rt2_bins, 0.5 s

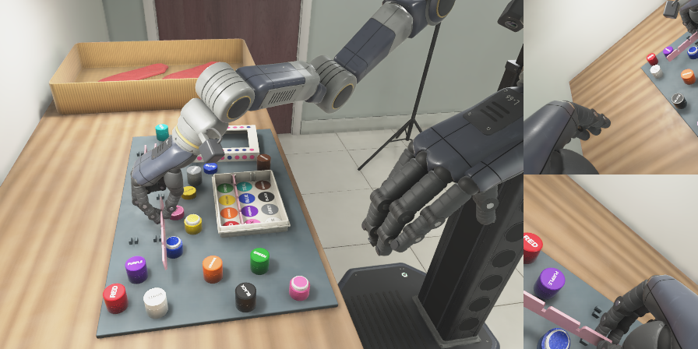R 660 109 65, 0 0 -100, 100 0 0, 0, tips 15 41 123, 24 54 125, 7 55 125, -10 40 62, -21 40 56. L 375 389 260, 0 0 -100, -100 0 0, 96, tips 15 12 123, 21 -106 124, 4 -106 125, -13 -107 122, -28 -104 102. Base. Camera 591 648 513, -15 -80 -57, -99 17 3

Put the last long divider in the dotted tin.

0 47 85 136 128 128 128 255 128 128 128 128 128 128 128 128 128 128 129 126 128 129 126 128 128 128 128 128 128 0 128 128 128 128 128 128 128 128 128 128 128 128 128 128 128 128 128 128
